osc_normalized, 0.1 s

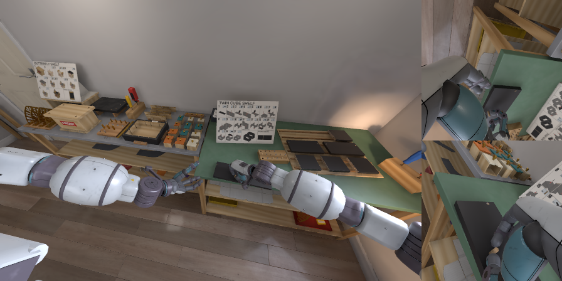R 586 -56 18, 7 5 -100, 76 64 9, 5, tips 23 40 133, 26 76 135, 9 55 90. L 498 145 144, 74 -67 0, 0 0 100, 119, tips 22 13 152, 30 -129 154, 5 -130 154. Base. Camera 131 14 754, 70 12 -71, 17 -99 0

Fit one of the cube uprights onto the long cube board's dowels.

[0.000, 0.001, 0.033, 0.000, 0.000, 0.000, 0.92, 0.000, 0.000, 0.000, 0.000, 0.000, 0.000, 0.000, 0.000, 0.000, 0.000, 0.000, 0.000, 0.000, 0.000, 0.000, -1.00, 0.000, 0.000, 0.000, 0.000, 0.000, 0.000, 0.000, 0.000, 0.000, 0.000, 0.000, 0.000]
